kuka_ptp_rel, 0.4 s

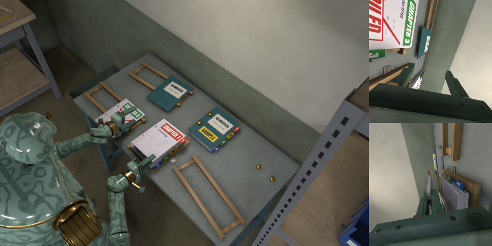R joints 10 15 -54 110 -51 -68 2, 469 -65 94, 100 -1 -4, -4 -8 -100, 8. L joints 12 14 -30 116 -18 -62 -25, 547 163 129, 97 7 -22, 22 3 97, 76. Torso joints 351. Base. Camera 62 -676 1353, 42 42 -81, 71 -70 1

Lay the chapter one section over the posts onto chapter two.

R: PTP_REL {A1 0.28, A2 -1.10, A3 -0.52, A4 -1.31, A5 -0.86, A6 0.20, A7 0.51}
R: GRIP(0.0)
L: PTP_REL {A1 14.02, A2 -7.56, A3 0.08, A4 -19.52, A5 -0.36, A6 2.35, A7 0.04}
